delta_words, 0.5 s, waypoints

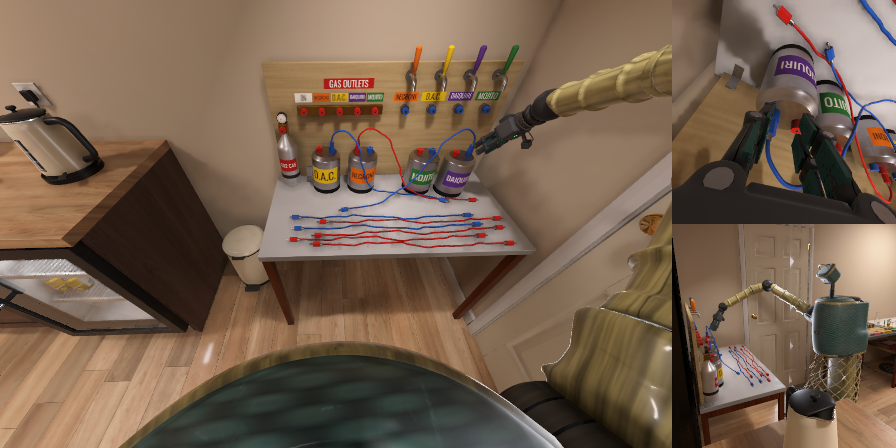R 587 430 837, -24 83 50, -94 -7 -33, 34. Base. Camera 687, 0 72 69, 100 0 0

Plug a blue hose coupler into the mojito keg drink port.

R left 19 up 23 near 67 tipnear 18 ccw 18 tipleft 6 close 1
